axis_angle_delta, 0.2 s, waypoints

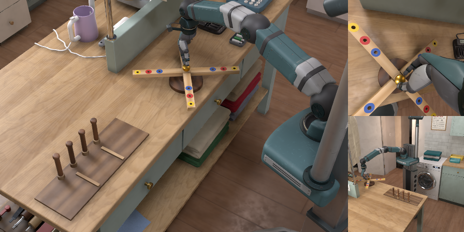R 711 -7 98, -52 29 -80, 70 -38 -60, 15, tips 15 26 125, 15 68 125, 7 43 74. Camera -441 1053 1358, 53 -46 -71, -65 -76 1

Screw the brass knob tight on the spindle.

position: 0.2 0.6 0.0; rotation: 0.00 0.00 1.00 29.5; gripper: 1.5; thumb: 0.0 0.0 0.0; index: 0.0 0.0 0.0; middle: 0.0 0.0 0.0
